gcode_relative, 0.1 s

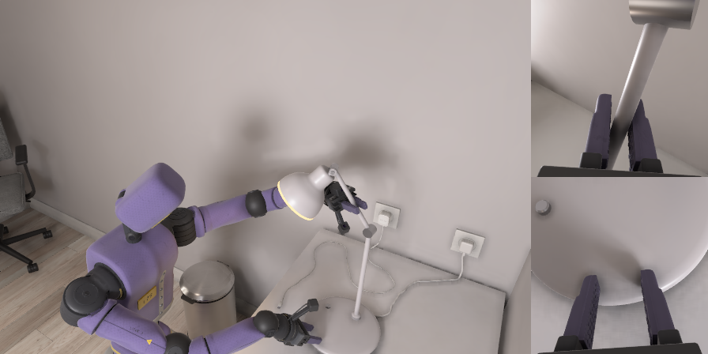R 494 187 35, 45 64 -62, 82 -57 0, 34. L 540 292 411, 79 -56 26, 49 83 27, 13. Camera 766 -493 969, -45 73 -52, 85 52 -1

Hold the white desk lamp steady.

T1 G91 G1 X0.0 Y-0.1 Z0.0 A0.0 B0.0 C0.0 S34.0
T2 G91 G1 X0.0 Y-0.1 Z0.0 A0.0 B0.0 C0.0 S34.2
